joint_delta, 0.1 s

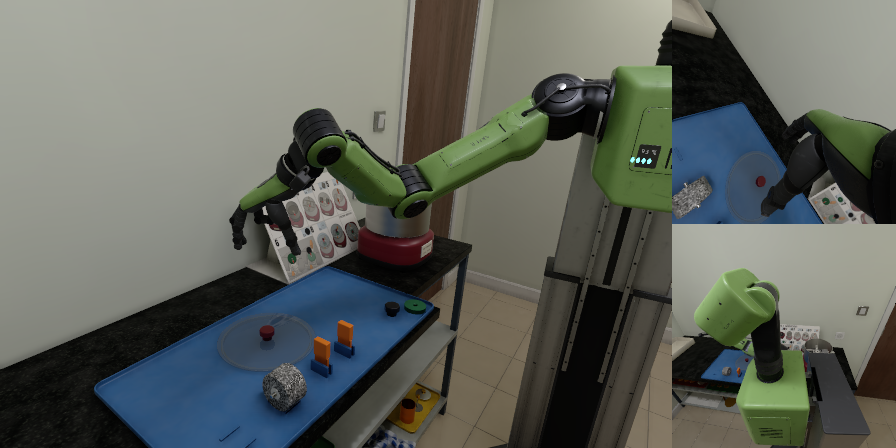R joints 37 45 81 -111 48, 491 -567 297, -19 -4 -98, 22 -98 -1, 93, tips 15 -7 125, 24 100 125, 6 101 126, -10 40 66. Torso joints 815. Base. Camera 1011 -135 569, -82 -46 -33, -50 87 3

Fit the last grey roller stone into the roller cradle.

R498503504498501501t500499500i500501500m500501500r500500499 B534500511
